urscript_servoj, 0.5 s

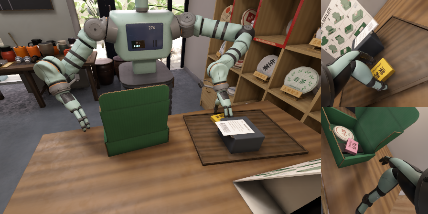R joints 15 43 6 115 88 -102 24, 447 -318 961, 0 0 -100, 87 50 0, 81, tips 13 -31 88, 18 111 89, 3 111 91. L joints 60 73 -79 118 51 -69 104, 468 268 893, 0 1 -100, -100 -8 0, 68, tips 12 1 105, 18 -80 105, 4 -79 105. Torso joints 293. Base. Camera 980 -140 1336, -81 20 -55, 24 97 0
servoj([0.2687, 0.7572, 0.0962, 2.0105, 1.5417, -1.7889, 0.4105]) # right
rq_move(0) # right
set_thumb([0.013, -0.031, 0.088]) # right
set_index([0.018, 0.111, 0.089]) # right
set_middle([0.003, 0.111, 0.091]) # right
servoj([1.0388, 1.2710, -1.3817, 2.0600, 0.8934, -1.2017, 1.8101]) # left
rq_move(40) # left
set_thumb([0.012, 0.001, 0.105]) # left
set_index([0.018, -0.080, 0.105]) # left
set_middle([0.004, -0.079, 0.105]) # left
set_torso([0.293])
set_base([0.000, 0.000, 0.0000])

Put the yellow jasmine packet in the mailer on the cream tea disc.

set_index([0.019, 0.111, 0.089]) # right
servoj([1.0152, 1.2546, -1.3829, 2.0378, 0.8603, -1.1793, 1.8129]) # left
rq_move(39) # left
